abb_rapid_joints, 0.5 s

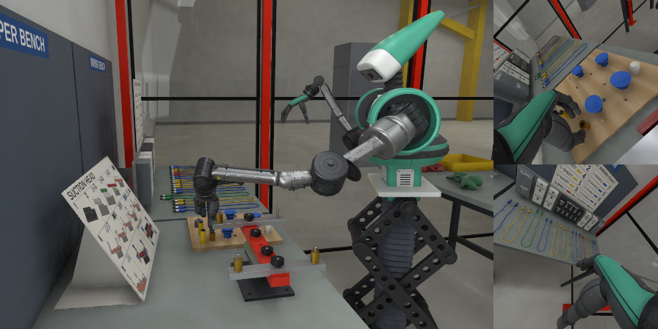R joints 17 55 38 114 63 -111 0, 377 -481 304, 0 0 -100, 100 0 0, 96, tips 15 -12 123, 21 106 124, 4 106 125, -13 107 122, -28 104 102. L joints 57 35 -31 49 82 -87 -80, 577 315 47, 0 -1 -100, -23 97 -1, 30, tips 15 -25 124, 24 -69 125, 6 -69 125, -10 -40 66, -22 -39 59. Torso joints 312. Base. Camera 279 1348 463, 18 -96 -20, -98 -18 1
T_ROB_R: MoveAbsJ [17.5,55.0,38.3,113.8,63.3,-110.9,0.0], vmax, fine, tool0;
T_ROB_R: g_MoveTo 96.0;
T_ROB_R: Set_thumb [15.0,-12.1,123.1];
T_ROB_R: Set_index [21.1,105.7,124.2];
T_ROB_R: Set_middle [4.0,106.3,125.3];
T_ROB_R: Set_ring [-12.5,106.7,121.6];
T_ROB_R: Set_little [-28.1,104.4,102.2];
T_ROB_L: MoveAbsJ [56.9,35.4,-31.0,48.5,82.1,-87.1,-80.3], vmax, fine, tool0;
T_ROB_L: g_MoveTo 29.8;
T_ROB_L: Set_thumb [14.5,-24.6,123.8];
T_ROB_L: Set_index [23.5,-69.4,125.3];
T_ROB_L: Set_middle [6.2,-69.5,125.1];
T_ROB_L: Set_ring [-9.7,-40.4,66.0];
T_ROB_L: Set_little [-21.6,-39.1,59.4];
Set_torso [311.8];
Set_base [0.0,0.0,0.0];

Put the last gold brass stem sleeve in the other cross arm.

T_ROB_R: Set_thumb [14.9,-12.0,123.1];
T_ROB_L: MoveAbsJ [56.4,33.6,-31.2,44.2,81.4,-85.0,-83.8], vmax, fine, tool0;
T_ROB_L: g_MoveTo 29.9;
T_ROB_L: Set_thumb [14.7,-24.9,123.8];
T_ROB_L: Set_ring [-9.8,-40.4,65.4];
T_ROB_L: Set_little [-21.4,-39.2,59.4];
Set_base [-0.2,0.1,0.0];
